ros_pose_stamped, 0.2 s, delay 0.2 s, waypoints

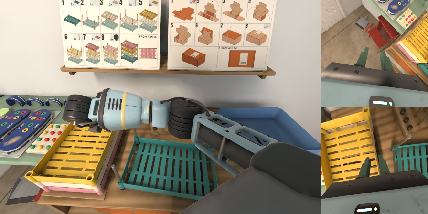R 615 -11 194, 42 -25 -87, -49 -87 1, 24. L 368 494 334, 61 5 -79, 8 -100 0, 35. Base. Head -27 40. Camera 160 -38 631, 68 -35 -64, -45 -89 0
right_pose: {position: {x: 0.6151, y: -0.0110, z: 0.1943}, orientation: {x: 0.936, y: -0.243, z: 0.244, w: 0.070}}
right_gripper: {position: 0.0244}
left_pose: {position: {x: 0.3679, y: 0.4941, z: 0.3337}, orientation: {x: -0.947, y: -0.038, z: -0.320, w: 0.011}}
left_gripper: {position: 0.0351}
base: {forward: 0.0000, left: 0.0000, turn_left: 0.000}
head: {pan: -0.471, tilt: 0.699}

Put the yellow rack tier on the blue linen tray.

right_pose: {position: {x: 0.6156, y: -0.0088, z: 0.1839}, orientation: {x: 0.935, y: -0.245, z: 0.245, w: 0.071}}
left_pose: {position: {x: 0.3676, y: 0.4935, z: 0.3339}, orientation: {x: -0.945, y: -0.038, z: -0.325, w: 0.010}}
base: {forward: 0.0000, left: -0.0004, turn_left: 0.000}
head: {pan: -0.469, tilt: 0.701}
